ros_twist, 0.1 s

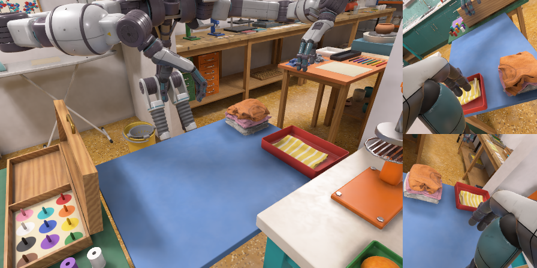R 604 -253 268, -1 0 -100, 48 88 0, 93, tips 21 1 153, 30 115 155, 6 115 154. L 662 329 281, 0 0 -100, -26 97 0, 95, tips 21 0 153, 30 -116 155, 6 -116 155. Base. Camera 1302 -621 585, -73 46 -51, 55 83 -5

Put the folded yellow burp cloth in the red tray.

right_twist: {linear: {x: -0.004, y: -0.002, z: 0.000}, angular: {x: 0.00, y: 0.00, z: 0.00}}
right_gripper: {position: 0.112}
right_thumb: {thumb_x: 0.000, thumb_y: -0.035, thumb_z: -0.005}
right_index: {index_x: 0.000, index_y: 0.024, index_z: 0.001}
right_middle: {middle_x: -0.001, middle_y: 0.032, middle_z: 0.001}
left_twist: {linear: {x: 0.000, y: 0.000, z: 0.000}, angular: {x: 0.00, y: 0.00, z: 0.00}}
left_gripper: {position: 0.113}
left_thumb: {thumb_x: 0.000, thumb_y: 0.036, thumb_z: -0.005}
left_index: {index_x: 0.000, index_y: -0.017, index_z: 0.000}
left_middle: {middle_x: 0.000, middle_y: -0.034, middle_z: 0.000}
cmd_vel: {linear: {x: 0.000, y: 0.000}, angular: {z: 0.00}}
